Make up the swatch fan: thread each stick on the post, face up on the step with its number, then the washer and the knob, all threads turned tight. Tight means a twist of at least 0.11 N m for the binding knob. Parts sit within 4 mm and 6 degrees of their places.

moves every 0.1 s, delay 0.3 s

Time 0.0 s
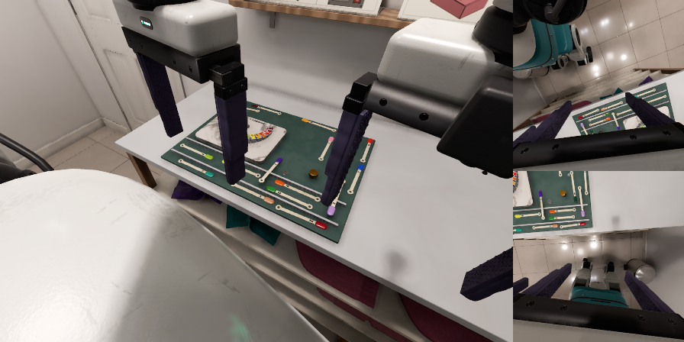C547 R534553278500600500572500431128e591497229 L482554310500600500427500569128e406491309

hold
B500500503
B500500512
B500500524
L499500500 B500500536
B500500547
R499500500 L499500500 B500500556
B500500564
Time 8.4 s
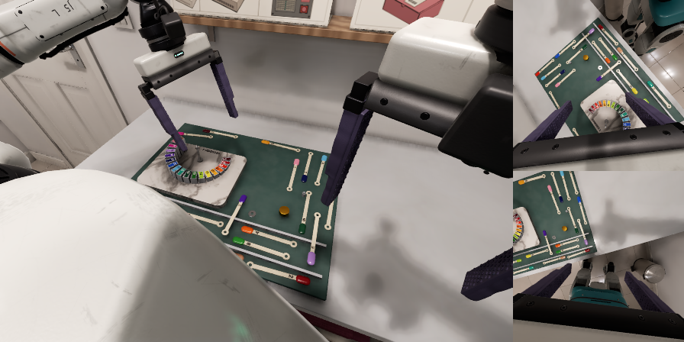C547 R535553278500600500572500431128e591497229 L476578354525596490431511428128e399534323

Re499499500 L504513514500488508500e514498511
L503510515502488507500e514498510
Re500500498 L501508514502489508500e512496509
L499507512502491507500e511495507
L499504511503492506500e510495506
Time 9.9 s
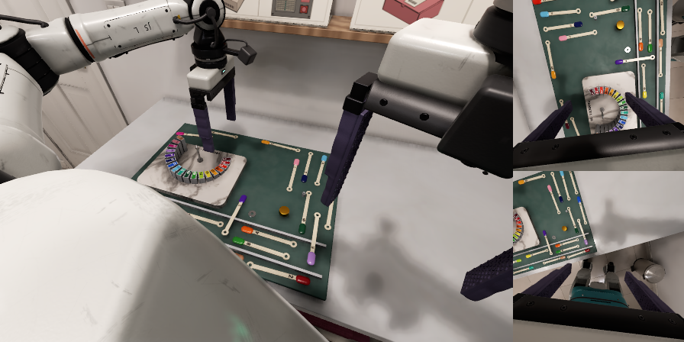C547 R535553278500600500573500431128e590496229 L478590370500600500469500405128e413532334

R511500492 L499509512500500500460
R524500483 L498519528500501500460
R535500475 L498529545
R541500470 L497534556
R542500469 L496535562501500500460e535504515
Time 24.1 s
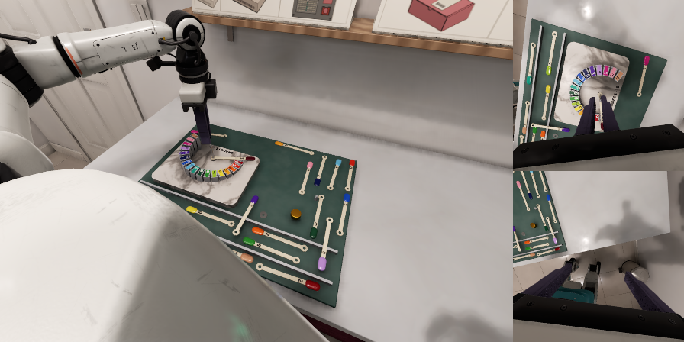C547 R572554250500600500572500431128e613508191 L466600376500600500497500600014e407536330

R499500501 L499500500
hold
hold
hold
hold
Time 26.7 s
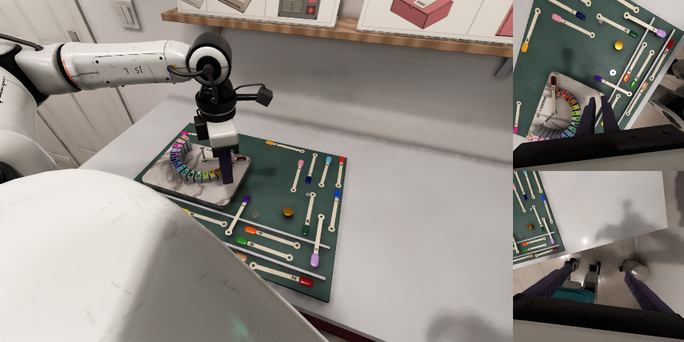C547 R572554250500600500572500431128e613508191 L484600337499600501505501400014e410536332

L512500477500554500500e513498508
L511500477499554500500e515499508
L511500477499554500500e515499508
L511500478499554500500e517498508
L511500478500555500500
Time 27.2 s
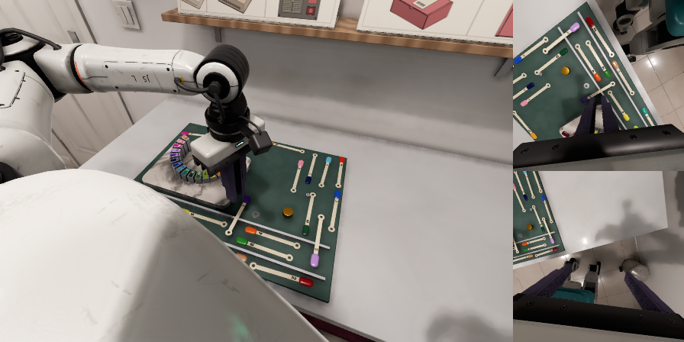C547 R572554250500600500572500431128e613508191 L491600325500600501417500444014e417535336

L511500477500555500500
L511501477499554500500
L511504477499554500500
L512508477500554500500e527500508
L512517477500554500500e529504508
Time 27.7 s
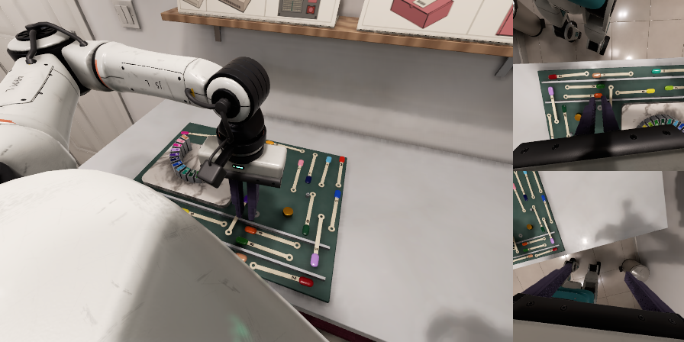C547 R572553250500600500572500431128e613508191 L496600312500600500410500543014e428535341

L511525478499553500500e528510505
L510529479499550500500e527514504
L509527482500544500500e526514503
L506519487500531499500e518511500
L503511493500517499500e508505500
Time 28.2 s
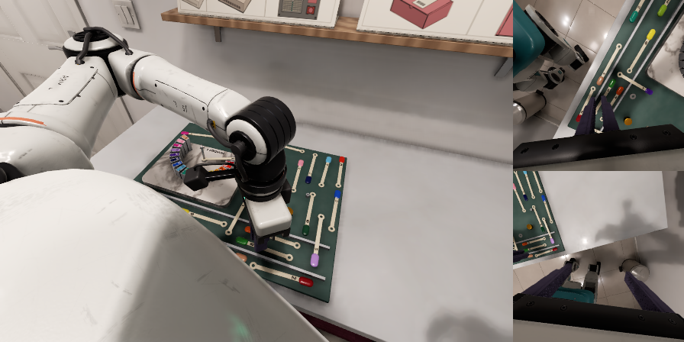C547 R572553250500600500572500431128e613508191 L503609300499600500489500599014e444539345

L501505498
L500503499500501500500
hold
hold
L500500501
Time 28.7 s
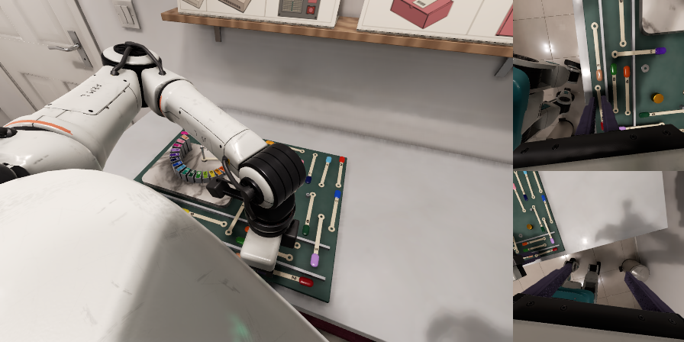C547 R572553250500600500572500431128e613508191 L505617295500600500529500596014e450542345

hold
hold
hold
L500502497496500501504
L499504494492500502500
L499506495493499502500
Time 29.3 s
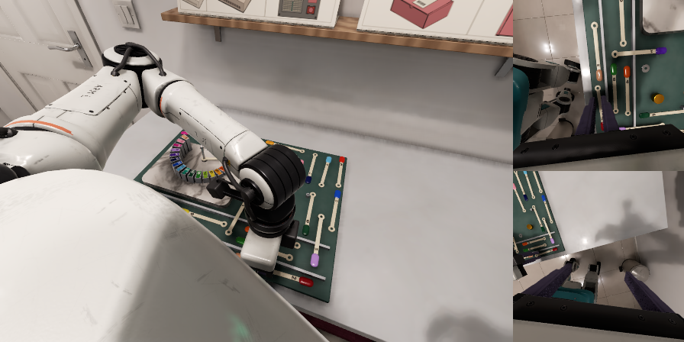C547 R572553250500600500572500431128e613508191 L505617295500600500529500596014e450542345

L500508497495500501500
L499509499
L500508500
L500506500
L500504500
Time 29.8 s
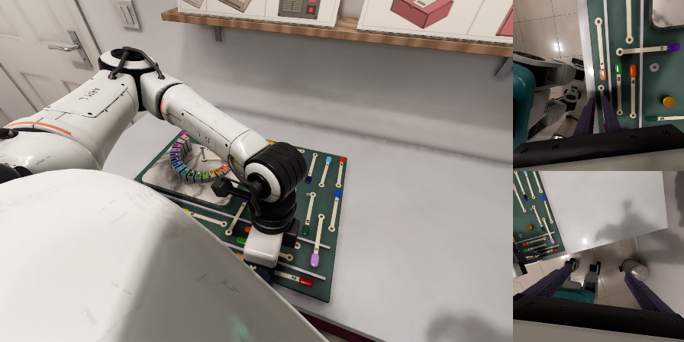C547 R572553250500600500572500431128e613508191 L505620293497599490528511595018e447544345

L500502500
L500501500
L499501498
L499501496
L498501494
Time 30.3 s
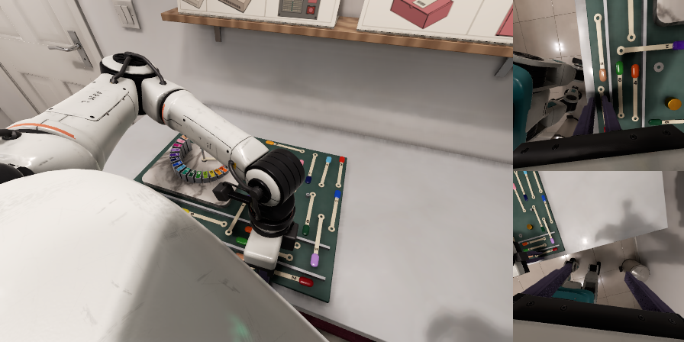C547 R572553250500600500572500431128e613508191 L505623293497599490528510595018e447545345

L498501494
hold
L499500498
L499497499501500500500
L500494500504499499500
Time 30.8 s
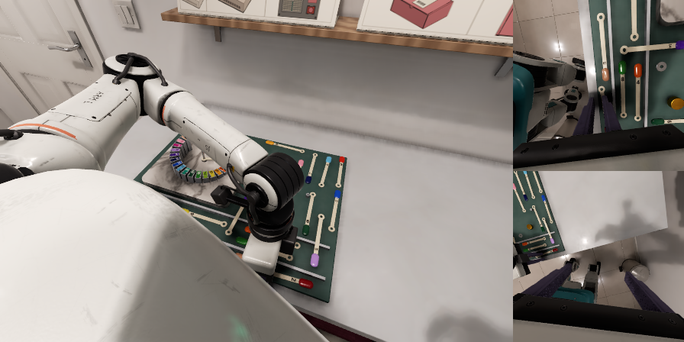C547 R572553250500600500572500431128e613508191 L504623292497600491528510595018e448546345

L502493505506500498500
L503495510506500498500
L502498508504500499500
L501501503502500499500
hold
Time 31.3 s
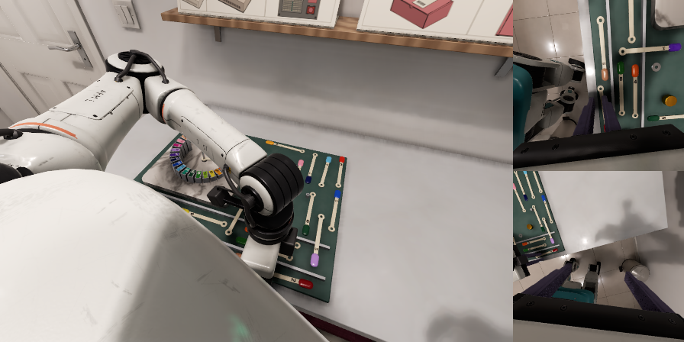C547 R572553250500600500572500431128e613508191 L505620293499600498528502596018e449544345

hold
hold
L500504500
L500507499500499500500
L500508499
L500507499
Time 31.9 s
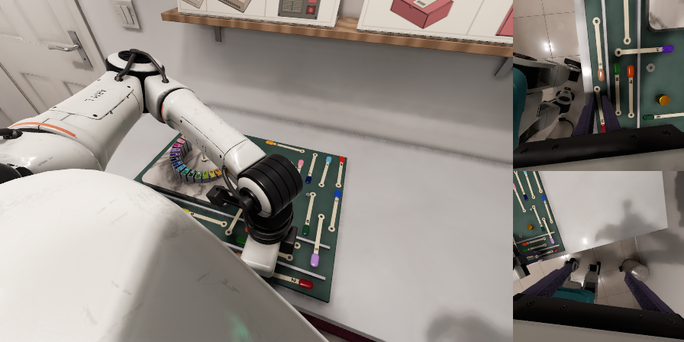C547 R572553250500600500572500431128e613508191 L505620294500600500528500596018e450545345

hold
hold
L500501500500500500482
hold
hold
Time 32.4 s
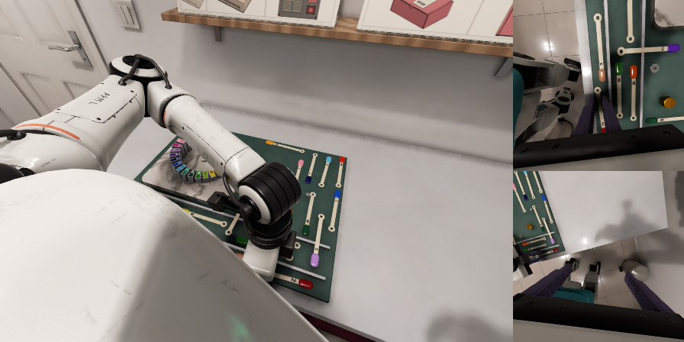C547 R572553250500600500572500431128e613508191 L505623294500600500527500596018e450546345

hold
hold
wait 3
L500496500
L500489500
L500475501500499500500
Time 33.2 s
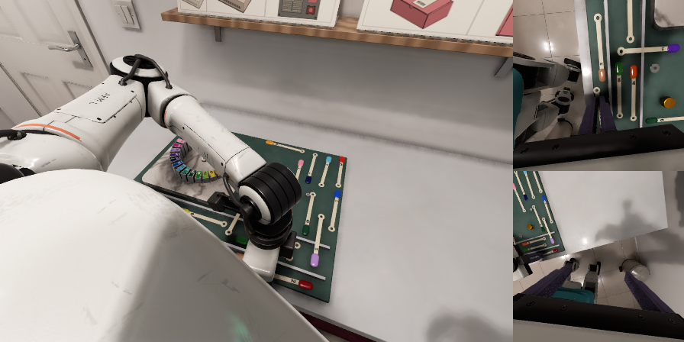C547 R572553250500600500572500431128e613508191 L505623294500600500527500596008e450546345

L499463503500495500500
L497460507500485500500
L494464512500473501500
L492477517500461501500e478485498
L490490521500452501500e471492497
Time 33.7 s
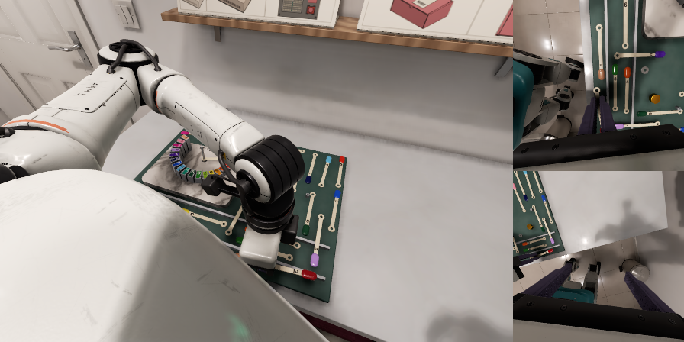C547 R572553250500600500572500431128e613508191 L504609295501600500517500599008e447539345

L489497523500448500500e471497494
L489499524500446500500
L489500524500446500500
L489501524500446501500
L489501524500446501500
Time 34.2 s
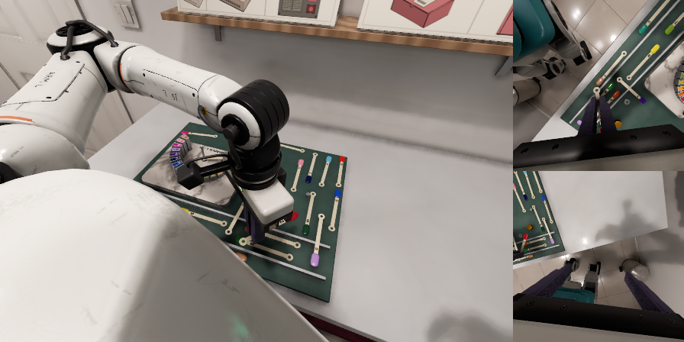C547 R572553250500600500572500431128e613508191 L499602306500600500434500575008e433534342

L489500524501446500500e477500492
L489500524501446500500e478497490
L489500524501446500500
L489500524500446500500
L489500524500446500500
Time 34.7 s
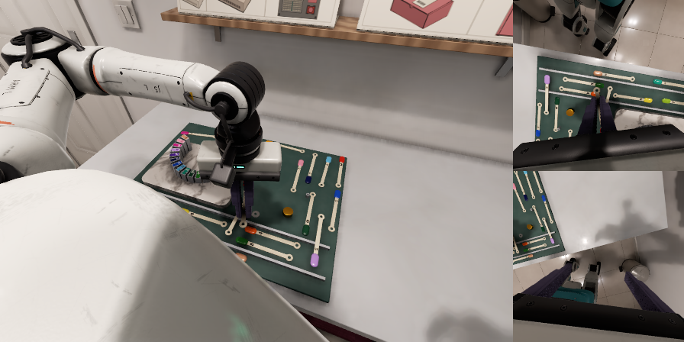C547 R572554250500600500572500431128e613508191 L493603320500600500402500483008e420536338

L489500524501446500500
L489500524501446500500
L489500524500446500500
L489500524500446500500
L489500524501446500500
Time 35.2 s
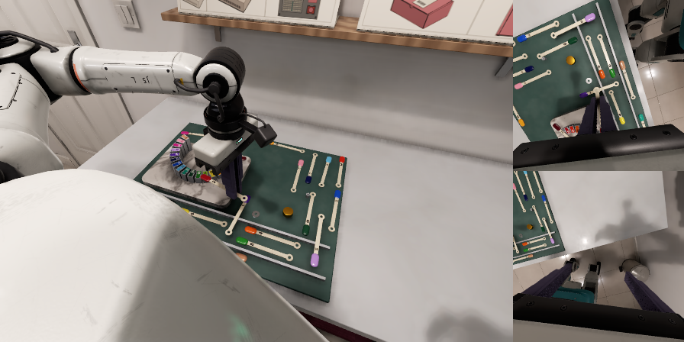C547 R572553250500600500572500431128e613508191 L487602333500600500464500407008e412536333

L489500524501446500500
L488500524501445500500
L489500523500445500500
L489500523500446500500
L489500524500446500500
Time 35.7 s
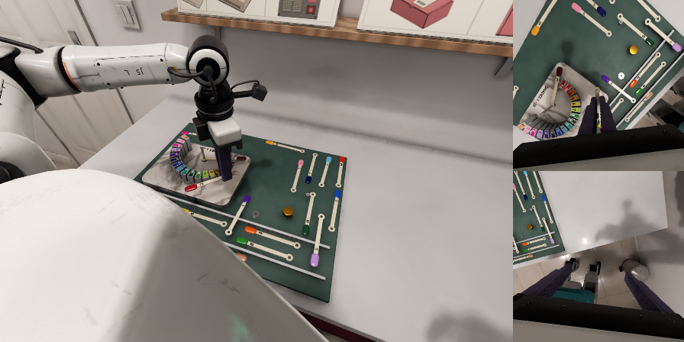C547 R572553250500600500572500431128e613508191 L480602346500600500562500421008e407537330

L489500524501446500500
L489500524501446500500
L489500524500446500500e500497500
L489500524500446500500e501497501
L489500523500446500500e502499501
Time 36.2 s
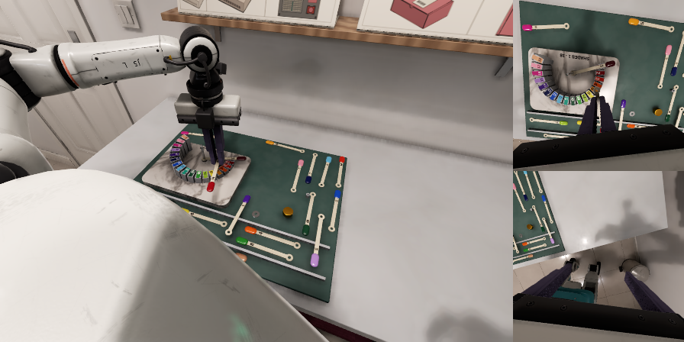C547 R572553250500600500572500431128e613508191 L474602359500600500599500512008e406537329

L489500523501447500500e502500502
L491500521501454500500e502500502
Re499500500 L493500517500462500500e503499502
L495500510500475500500
L498499505500488500500
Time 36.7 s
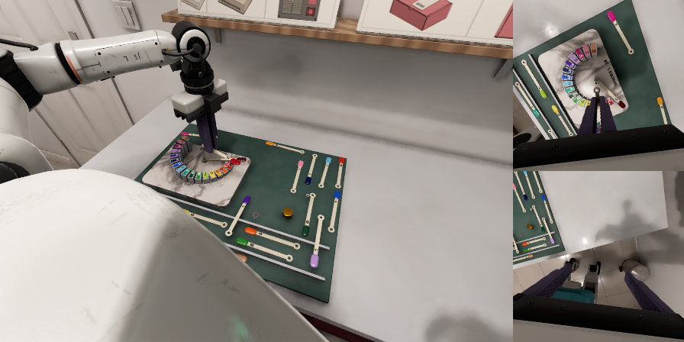C547 R572554250500600500572500431128e613508191 L469603372500600500545500589008e406537329

L498501502500495501500
L500502500
L500502500500500500500
hold
hold
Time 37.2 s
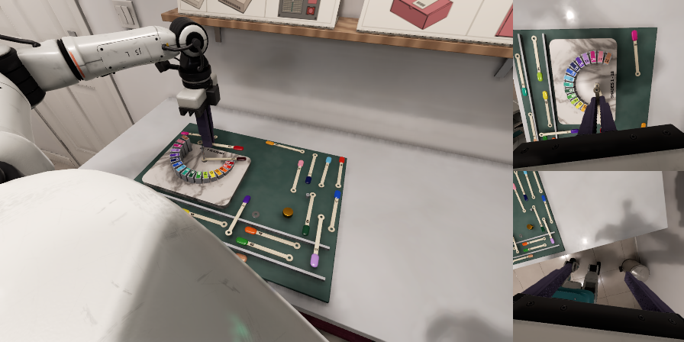C547 R572554250500600500572500431128e613508191 L467603375500600500521500598008e407536330

hold
L501501499
L501502499
L501504499
L500506500
L500510500
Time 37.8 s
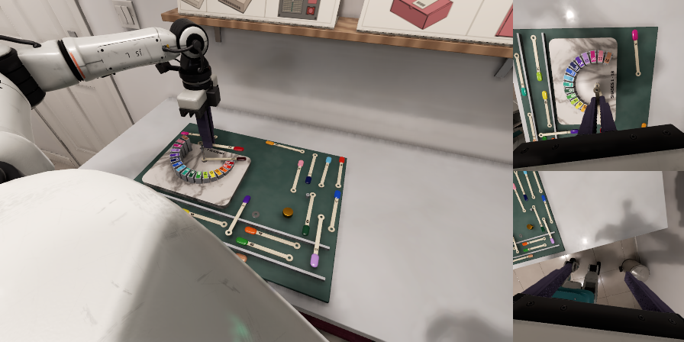C547 R572554250500600500572500431128e613508191 L467604375500600500521500598008e407537330

L500515500
L500517500
L500517500
L500517500
L500516500
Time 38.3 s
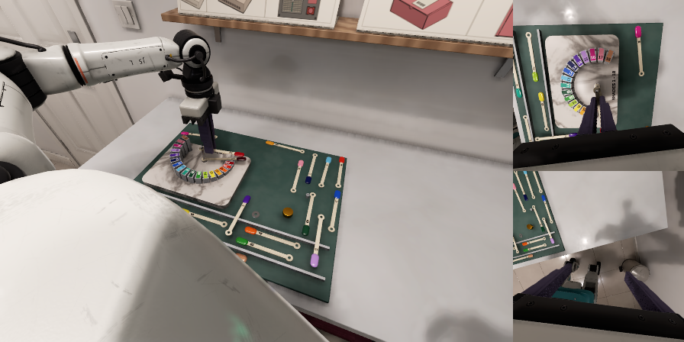C547 R572554250500600500572500431128e613508191 L467610374500600500522500598008e407537330

L500512500
L500508500500500500510
L500504500
hold
L500500500
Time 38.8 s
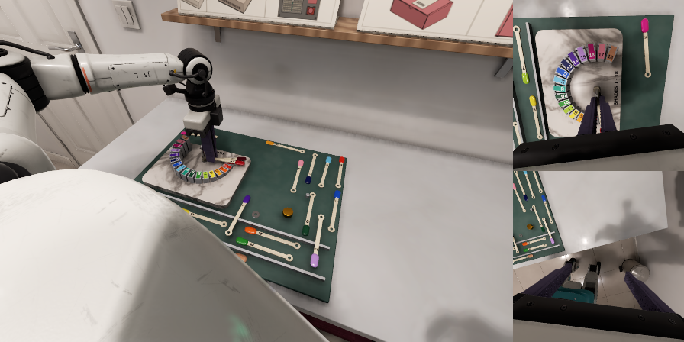C547 R572554250500600500572500431128e613508191 L467618374500600500522500598008e408538330

hold
hold
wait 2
L501494500500501500500
L503488500500505500500
L511482499500516500500
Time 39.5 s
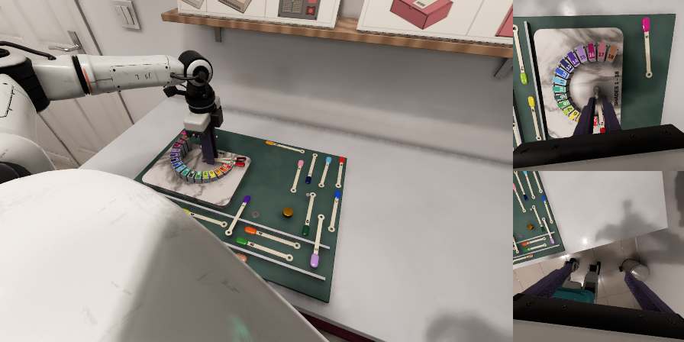C547 R572554250500600500572500431128e613508191 L467618374500600500522500598018e408538330

L520480497500529500500
L529486496500542500500
Re500501500 L534495495500550500500e523497514
L536500495500553500500
L536499495500554500500
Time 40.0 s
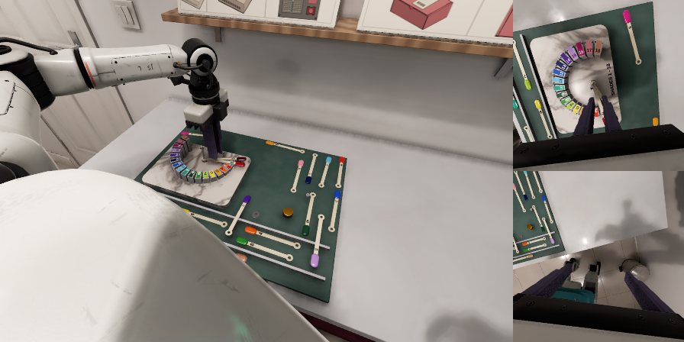C547 R572554250500600500572500431128e613508191 L474610374500600500551500586018e412538333

L536500494500555500500
L536501495500555500500
L537500496500554500500
L537500495500554499500e529497510
L536500495500554499500
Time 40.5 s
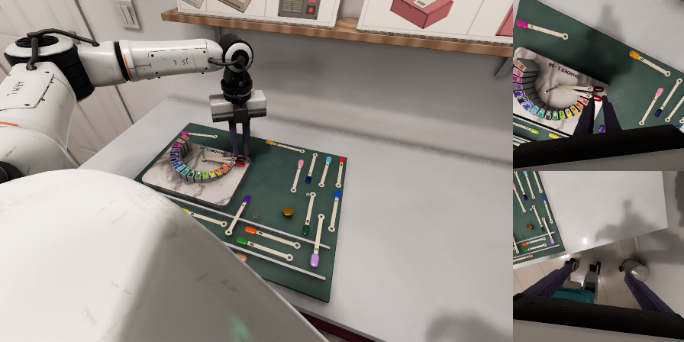C547 R572553250500600500572500431128e613508191 L493609371500600500600500501018e427537341

L536499495501554499500
L536500494500555500500
L536501495500555500500
L537500495500554499500
L537500495500554499500
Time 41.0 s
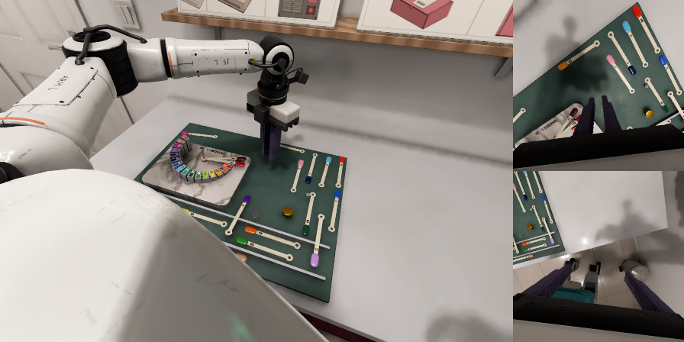C547 R572554250500600500572500431128e613508191 L513609368500600500553500415018e445537345

L536500495500554500500
L536500495501554500500
L536500495501555499500
L536500495500555499500
L536502495500554500500
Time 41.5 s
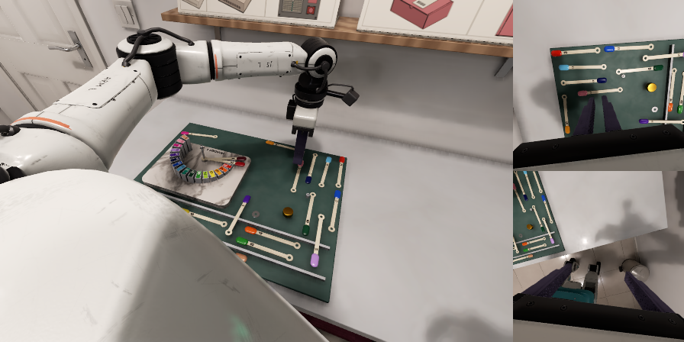C547 R572554250500600500572500431128e613508191 L533609365499600500455499411018e464538344

L537504495500554500500
L535511495501552500500
L531517496501547499500
L521516498500533499500
L511510499500518500500
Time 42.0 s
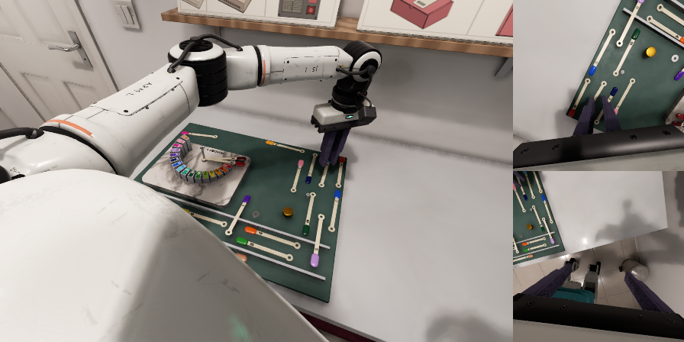C547 R572554250500600500572500431128e613508191 L553611362500600499400499492018e484540339

L505505500501507500500
L502503500501502499500
hold
L499501500
hold
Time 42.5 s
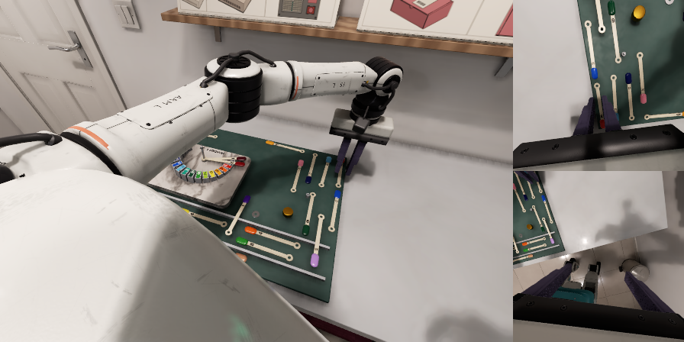C547 R572554250500600500573500431128e613508191 L562617361500600500406500534018e492543335

hold
hold
L499505500
L499511500500499500500
L499514500
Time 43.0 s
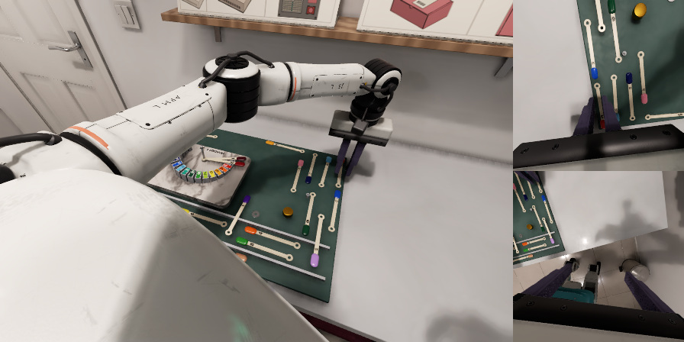C547 R572554250500600500572500431128e613508191 L561617361500600500406500534018e491543335

L500513500
L500509501
L500505500
hold
hold
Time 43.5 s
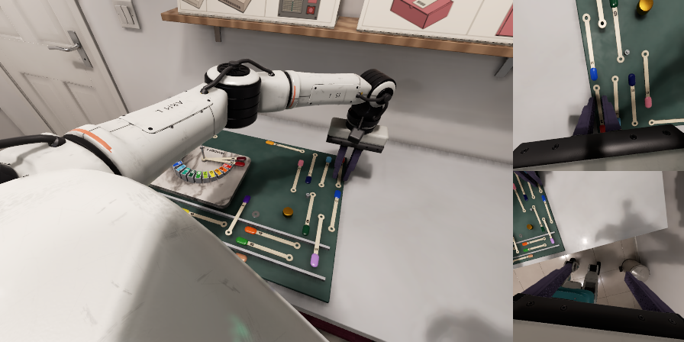C547 R572554250500600500572500431128e613508191 L561623361500600500406500534018e491546335

L500501500500500500482
hold
hold
hold
hold
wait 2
